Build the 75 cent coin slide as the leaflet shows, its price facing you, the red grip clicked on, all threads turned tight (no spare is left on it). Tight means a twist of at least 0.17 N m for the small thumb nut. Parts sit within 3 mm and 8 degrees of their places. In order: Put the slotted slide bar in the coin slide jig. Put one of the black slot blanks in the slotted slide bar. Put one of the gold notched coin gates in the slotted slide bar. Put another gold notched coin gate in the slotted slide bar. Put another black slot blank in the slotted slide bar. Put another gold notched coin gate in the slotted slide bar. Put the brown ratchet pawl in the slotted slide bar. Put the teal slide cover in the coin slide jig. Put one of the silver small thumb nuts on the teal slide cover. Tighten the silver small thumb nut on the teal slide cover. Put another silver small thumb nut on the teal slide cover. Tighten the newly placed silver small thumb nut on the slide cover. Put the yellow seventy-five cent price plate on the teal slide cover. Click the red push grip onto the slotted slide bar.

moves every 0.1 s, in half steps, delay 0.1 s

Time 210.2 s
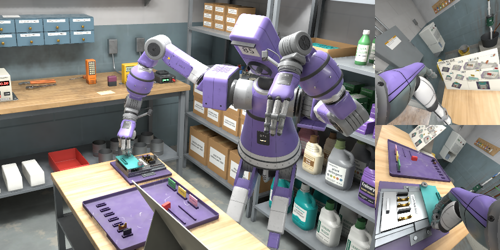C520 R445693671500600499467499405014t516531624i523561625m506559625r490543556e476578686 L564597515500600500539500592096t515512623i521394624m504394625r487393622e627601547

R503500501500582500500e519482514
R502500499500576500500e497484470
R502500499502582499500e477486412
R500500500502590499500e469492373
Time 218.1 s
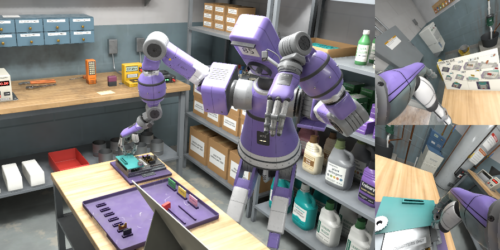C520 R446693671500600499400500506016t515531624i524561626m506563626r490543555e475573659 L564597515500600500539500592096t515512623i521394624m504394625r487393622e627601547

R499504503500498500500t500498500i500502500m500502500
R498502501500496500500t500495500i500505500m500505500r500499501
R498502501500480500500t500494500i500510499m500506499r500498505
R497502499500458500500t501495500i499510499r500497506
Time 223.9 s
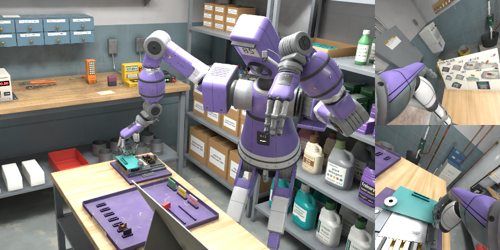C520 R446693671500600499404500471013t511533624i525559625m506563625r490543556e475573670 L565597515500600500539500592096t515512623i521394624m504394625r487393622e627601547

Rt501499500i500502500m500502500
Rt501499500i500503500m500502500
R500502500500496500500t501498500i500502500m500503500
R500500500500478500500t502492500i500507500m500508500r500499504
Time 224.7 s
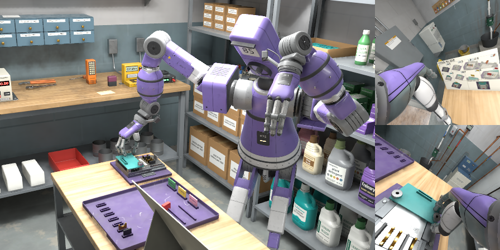C520 R446693671500600499417499445033t514524624i525571625m506572625r490541562e475574674 L564597515500600500539500592096t515512623i521394624m504394625r487393622e627601547

R501500502500398500500t501503500i500498500
R502500499501398497500i500497500m501496500
R500500500501402497500i500497500m501496500
R501502502499418498500t500503500i500496500m500495500
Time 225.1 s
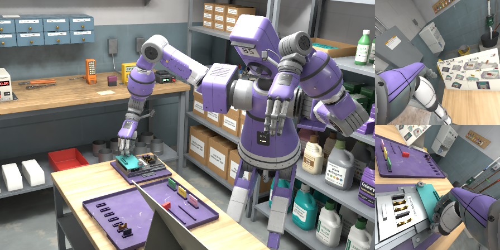C520 R445693671500600500483500402027t515526624i524568625m506568625r490541566e471581674 L564597515500600500539500592096t515512623i521394624m504394625r487393622e627601547

R501502502500440500500m500495500
R500500500500466500500i500496500m500496500
R500500500t500502500m500496500
Rt500503500i500496500m500501500
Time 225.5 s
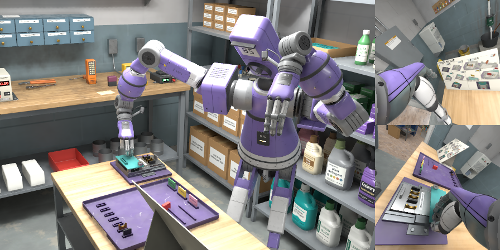C520 R445693671500600500519500402021t515528624i524565625m506563625r490541566e470584673 L564597515500600500539500592096t515512623i521394624m504394625r487393622e627601547

Ri500496500
Rt500503500
Rt500502500i500499500m500498500
R500502500500504500500t501510497i499496498m500494498r500500498
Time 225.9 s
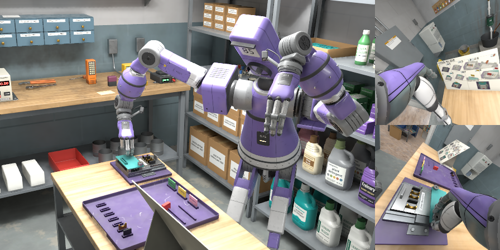C520 R446693671500600500519500402018t515530624i524562625m506564625r490541566e470584673 L565597515500600500539500592096t515512623i521394624m504394625r487393622e627601547

R500502500500524500500t501514496i499494498m499492497r500500497e501496497
R500500500500546500500r500500497
R500500500500558500500t502514496i499493498m499492498r500500497
R500500500500556500500m500492497r500500497
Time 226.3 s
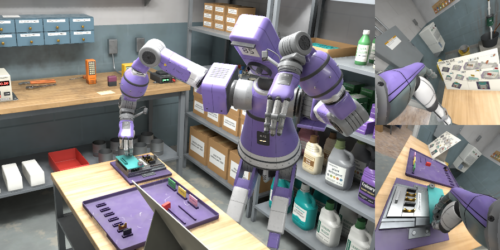C520 R446693671501600499492500400014t513532624i524560625m506562625r490541562e471582674 L565597515500600500539500592096t515512623i521394624m504394625r487393622e627601547

R500500500500536500500t504515495m500492497
Rt506516495i498493498m500491497r500501497
Rt507518494i498492497m500490496
Rt508518494m500489496r500501497
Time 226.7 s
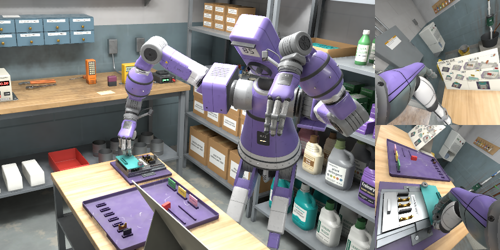C520 R446693671500600499476499403013t511533623i524559625m506562625r490541559e472580675 L565597515500600500539500592096t515512623i521394624m504394625r487393622e627601547

R498500501500504500500
R498500501500520500500r500501498
R500500500500538500500
R500500500502548499500t509519493r500501499
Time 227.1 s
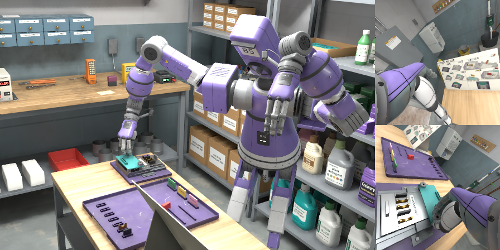C520 R446693671500600499468499405013t511533623i524559624m507562625r490542556e472580675 L565597515500600500539500592096t515512623i521394624m504394625r487393622e627601547

R498500501502548499500
R498500501500530500500
Rt513519494m499488495
R497502502
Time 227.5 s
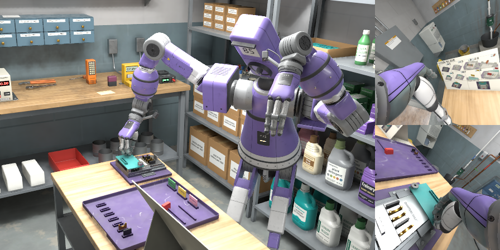C520 R446693671500600499445499416012t509533623i524558624m507563625r490543556e474577677 L565597515500600500539500592096t515512623i521394624m504394625r487393622e627601547

Rt515519493
R497502502502506499500
R497500502502522499500t516520493
R497500502500540500500
R497502502500548500500e504490495
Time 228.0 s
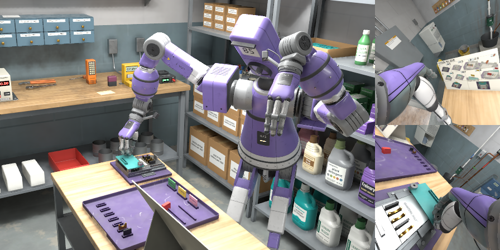C520 R446693671500600499438500421012t509533623i525557624m507563625r490543556e475576677 L565597515500600500539500592096t515512623i521394624m504394625r487393622e627601547

R495502503503548501500i497493498m498485494
R495502507503532501500t500513495m498484493
Rt492509497i499495499m499489496
Rm500490496
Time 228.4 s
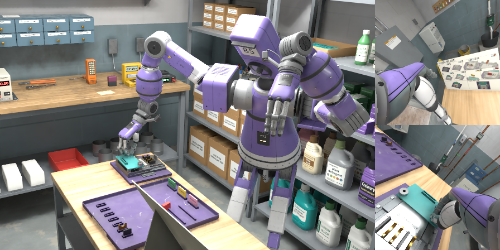C520 R446693670500600499420499440000t526544620i522555624m505560624r490543556e476574676 L565597515500600500539500592096t515512623i521394624m504394625r487393622e627601547

Ri500494498m500489496
R498500513t493509497
R497490511i499493497m499487495
R498482513
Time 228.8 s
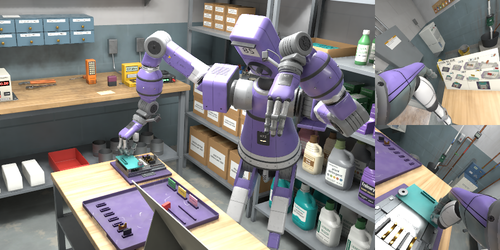C520 R446693670500600499420499440000t525547620i523554624m506561625r490543556e476574676 L565597515500600500539500592096t515512623i521394624m504394625r487393622e627601547

R498474513
R500472512t495506498i498493498
Rt493499500i499498499m500495497r500499502
R500494500t493485503i500507500m501512502r500499505
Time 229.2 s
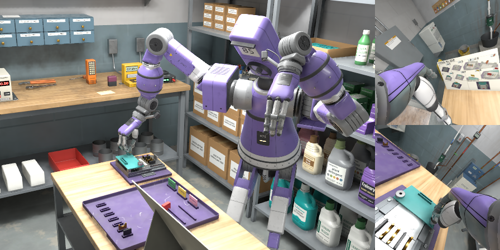C520 R446689671500600500419500441000t522548620i523556624m505552622r490543556e478571675 L564597515500600500539500592096t515512623i521394624m504394625r487393622e627601547

Rt493476504i501511500m501519504r500498509
Rt496479503i501513501m501516503r500498508
Ri500509501
hold
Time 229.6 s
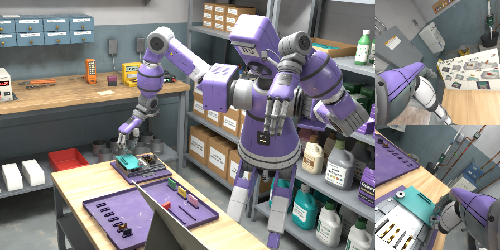C520 R446688671500600500419500441025t515527624i524566625m506568625r490541564e478570675 L564597515500600500539500592096t515512623i521394624m504394625r487393622e627601547

hold
R500500500
R500494500
R500486500
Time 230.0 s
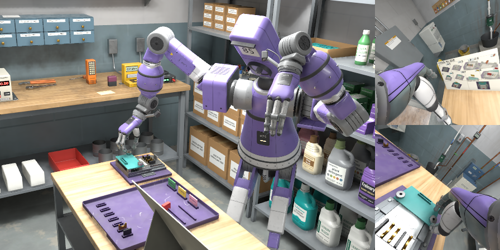C520 R446688671500600500419500441033t515523624i523571625m507570625r490540566e478570674 L564597515500600500539500592096t515512623i521394624m504394625r487393622e627601547

R500484500
R500484500
hold
hold
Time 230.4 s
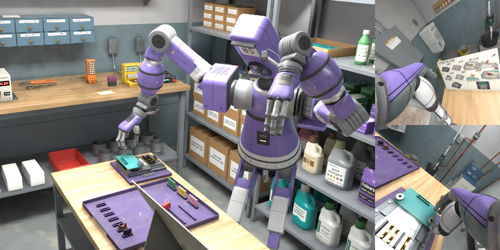C520 R446685671500600500419500441033t515523624i523571625m507570625r490540566e480567674 L565597515500600500539500592096t515512623i521394624m504394625r487393622e627601547

hold
Rt500499501i500502501
Rt500492502i499511502m499493496
Rt500480502i496521502m498481479
Rt500472499i494528498m499474460
Rt500474497i494523496m501482461
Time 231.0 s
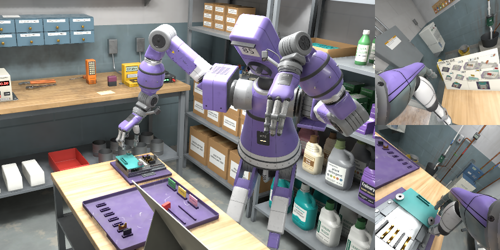C520 R446685671500600500419500441048t515509626i521588628m505555610r490540566e480567674 L564597515500600500539500592096t515512623i521394624m504394625r487393622e627601547

Ri495513496m501494477
Rm501498491
Rm500500495
Ri500502499m500501496
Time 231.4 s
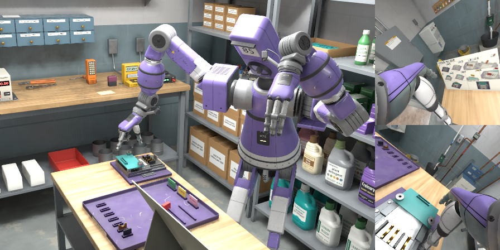C520 R446685671500600500419500441070t515488623i515603625m506542578r490540566e480567674 L564597515500600500539500592096t515512623i521394624m504394625r487393622e627601547

R510502490500494500500t500505501i500495500m500501497
R529504470500480500500t500510501i500490500
R551506444500462500500t500513501i500491500
R571510422500446500500t500513500i500494499
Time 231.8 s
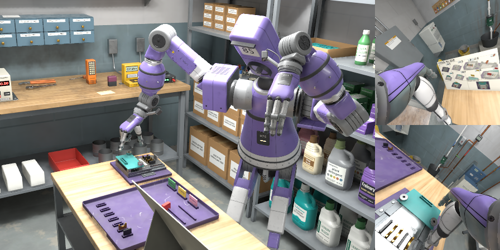C520 R448685669500600500423500436061t515493624i515596627m506544574r490540566e480567673 L564597515500600500539500592096t515512623i521394624m504394625r487393622e627601547

R584512408500438500500t500511500i500493499
R588512403499436498500t500505500i500495500
R590512402499434498500t500502500i500499500
R591514404499432498500t500501500i500498500
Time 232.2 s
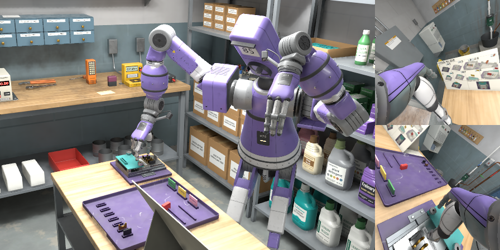C520 R464687651500600500456500410042t515507624i515586625m506543574r490540566e480567670 L564597515500600500539500592096t515512623i521394624m504394625r487393622e627601547

R592514401499432498500t500509500i500490500m500500498r500500499
R592514401500432500500t500502500i500499500m500501500r500500501e483522489
R592512401500432500500i500502500m500500501r500500501
R590512402499434498500i500504500m500500501
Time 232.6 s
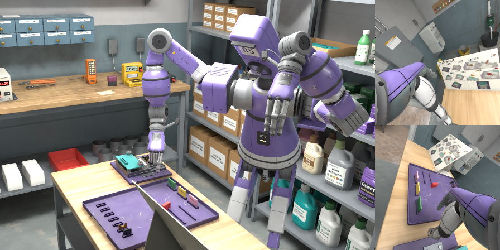C520 R486690628500600501509501400036t515512624i515582626m506544574r490540566e476571665 L564597515500600500539500592096t515512623i521394624m504394625r487393622e627601547

R579512412499440498500
R567510426497452499500
R551510444497462499500
R536510462499474498500
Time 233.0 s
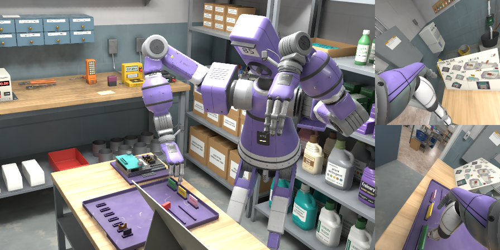C520 R501693611500600500547500412039t515510624i515584626m506544574r490540566e472577655 L564597515500600500539500592096t515512623i521394624m504394625r487393622e627601547

R521508477499486498500
R510504490500494500500
hold
hold
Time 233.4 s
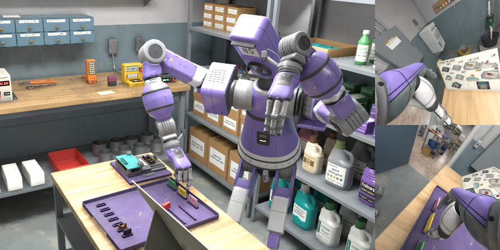C520 R505694607500600500556500417039t515510624i515584626m506544574r490540566e472579652 L564597515500600500539500592096t515512623i521394624m504394625r487393622e627601547

R498500501
hold
hold
hold
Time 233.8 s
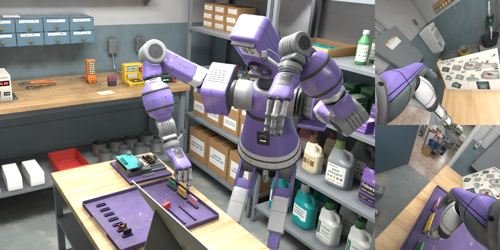C520 R505694607500600500556500417039t515510624i515584626m506544574r490540566e472580652 L564597515500600500539500592096t515512623i521394624m504394625r487393622e627601547

R500516500
R501530502499502498500
R501532502
R500524500
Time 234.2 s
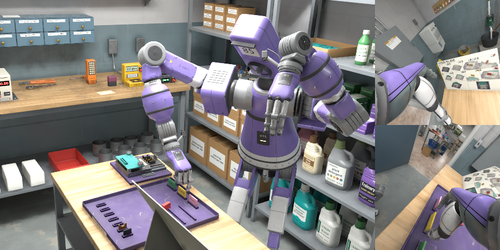C520 R505698607501600500555500417040t515510624i515584626m506544574r490540566e471583648 L565597515500600500539500592096t515512623i521394624m504394625r487393622e627601547

R500512500
hold
hold
Rt500503500i500498500
Rt500506500i500496500
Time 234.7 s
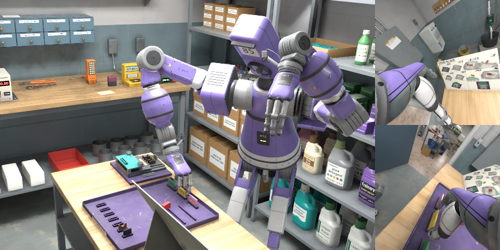C520 R505700607501600500555499417039t515510624i515584626m506544574r490540566e470584647 L564597515500600500539500592096t515512623i521394624m504394625r487393622e627601547

Ri500496500
Rt500504500i500495500
Rt500503500i500495500
Rt500503500i500495500
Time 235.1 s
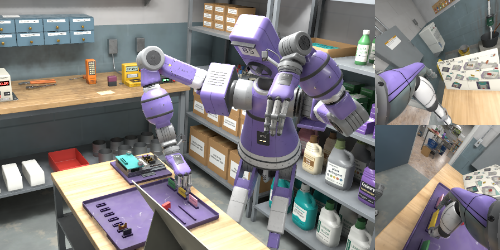C520 R505700607501600500555499417032t515515624i515580626m506544574r490540566e470584647 L564597515500600500539500592096t515512623i521394624m504394625r487393622e627601547

Rt500502500i500497500
Rt501509499i501491499m500500498r500500498
Rt501516497i501485497m500500497r500500497
Rt501517497i502484497m500500497r500500497
Rt501519497i502482497m500500497r500500497
Rm500500497r500500497
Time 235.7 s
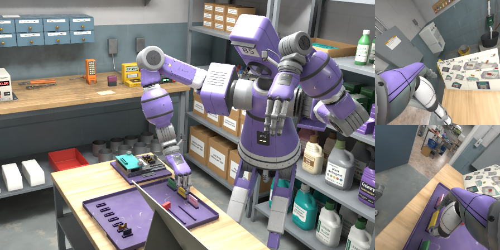C520 R505700607501600500555499417028t515517624i515576625m506544572r490540564e470584647 L564597515500600500539500592096t515512623i521394624m504394625r487393622e627601547

Rm500500497r500500497
Ri502481496m500500497r500500497
hold
R500498500m500500497r500501497
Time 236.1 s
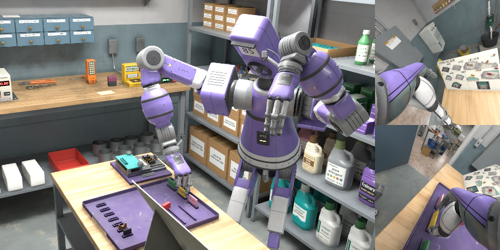C520 R505700607501600500555499417028t515517624i515576626m506544567r490540559e470584647 L564597515500600500539500592096t515512623i521394624m504394625r487393622e627601547

R500484500
R500470500500498500500m500500497e508474523
R497462504500490500500m500501498r500501499e508472539
R488464507498484501500e516464521
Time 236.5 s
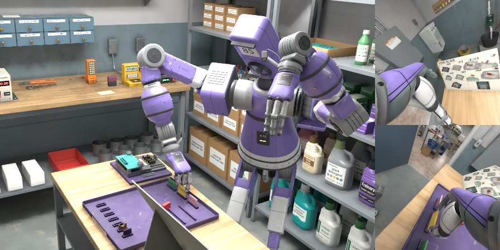C520 R505696607501600500556499417028t515517624i515576625m506544564r490541557e471580651 L564597515500600500539500592096t515512623i521394624m504394625r487393622e627601547

R482466508499482503500e537448475
R485468510503480501500r500501499e550440445
R481470515503468501500e551450440
R464476527502448499500e536470457
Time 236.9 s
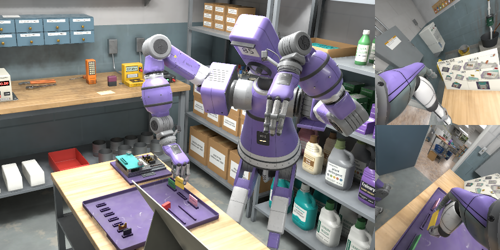C520 R502689609500600499567500426029t515517624i515576625m506545563r490543556e480569644 L564597515500600500539500592096t515512623i521394624m504394625r487393622e627601547

R452484538503430501500e516490475
R446492543503424501500e500504488
R445494542501424502500e494510494
R446496539502424503500e488514502
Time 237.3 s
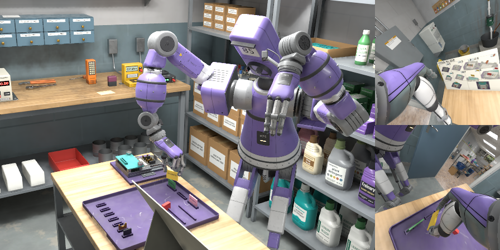C520 R492685617499600500594501466029t515517624i515576625m506545563r490543556e481569641 L564597515500600500539500592096t515512623i521394624m504394625r487393622e627601547

R448494538502424503500e483516514
R446494539501424502500e479518521
R446496539501424502500e479520528
R447496536499424503500e477520533
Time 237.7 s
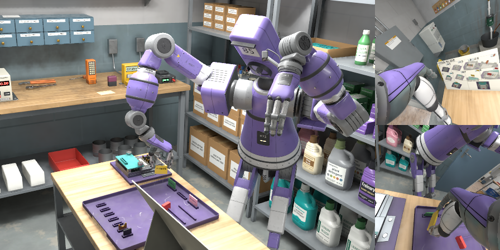C520 R481684625498600500598502520029t515517624i515576625m506545563r490543556e477572646 L564597515500600500539500592096t515512623i521394624m504394625r487393622e627601547

R449494535498424501500e478520539
R447494536498424501500e480520546
R448496538498426501500e485516538
R447496536497424502500e496502525
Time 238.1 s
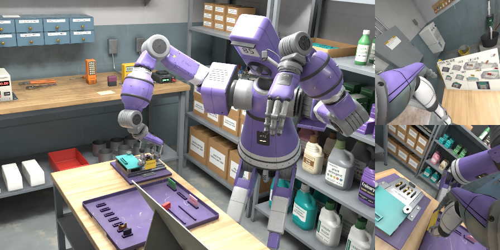C520 R470683633497600498574504567029t515517624i515576625m506545563r490543556e473576655 L564597515500600500539500592096t515512623i521394624m504394625r487393622e627601547

R448494538497422502500
R450494537498422501500
R450494537498422501500
R448496538497422499500e507488533
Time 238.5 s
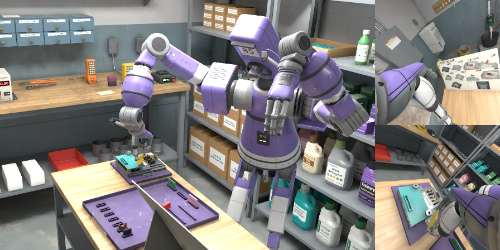C520 R459681641498600495529506595029t515517624i515576625m506545563r490543556e475573658 L565597515500600500539500592096t515512623i521394624m504394625r487393622e627601547

R448496538497422499500e505492550
R452496538497426499500
R457498533497432499500
R463502528499442498500
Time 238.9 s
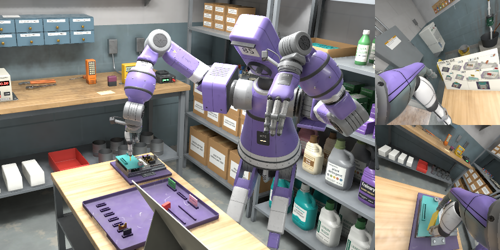C520 R448680649501600493477507597029t515517624i515576625m506545563r490543556e477571667 L564597515500600500539500592096t515512623i521394624m504394625r487393622e627601547

R474508519499456498500
R483514511499472498500
R492514507500486500500
hold
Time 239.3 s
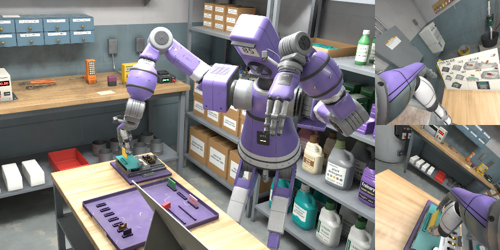C520 R443682653505600493451508587029t515517624i515576625m506545563r490543556e477571670 L564597515500600500539500592096t515512623i521394624m504394625r487393622e627601547

hold
hold
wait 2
R500508500
R499514498498502501500
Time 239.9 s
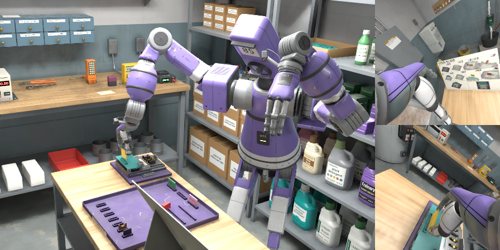C520 R442682653504600493450508586029t515517624i515576625m506545563r490543556e477571669 L564597515500600500539500592096t515512623i521394624m504394625r487393622e627601547

R499516498
R500512500
R500508500
R497504499
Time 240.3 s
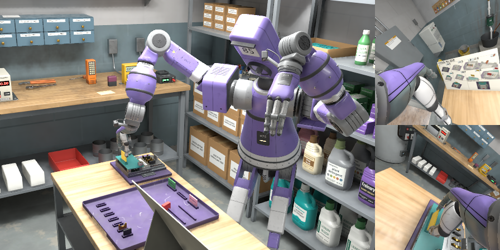C520 R442685653504600492451508587029t515517624i515576625m506545563r490543556e475573669 L564597515500600500539500592096t515512623i521394624m504394625r487393622e627601547

R500500500
R504500503
R503500505t502518497i501482497m500500499
R498502505
